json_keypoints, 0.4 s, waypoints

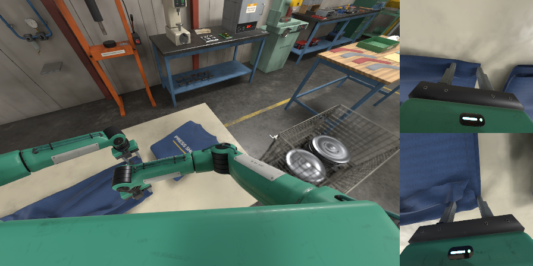R 312 259 816, 0 0 -100, 47 -88 0, 52. L 503 357 819, 0 -1 -100, 47 -88 1, 52. Base. Head -3 52. Camera 129 -2 1499, 62 -3 -78, -5 -100 0
{"right": {"points": [311.8, 259.2, 936.2, 294.7, 291.2, 816.3, 328.7, 227.4, 816.2]}, "left": {"points": [502.8, 357.4, 938.6, 519.8, 325.0, 818.9, 486.5, 388.3, 818.4]}, "base": [0.0, 0.0, 0.000], "head": [-0.050, 0.900]}

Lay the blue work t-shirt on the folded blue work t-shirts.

{"right": {"points": [310.3, 259.5, 934.3, 295.5, 289.1, 814.3, 326.4, 230.2, 814.4]}, "left": {"points": [502.7, 359.7, 936.5, 518.4, 329.8, 816.8, 487.7, 388.0, 816.3]}, "head": [-0.052, 0.899]}
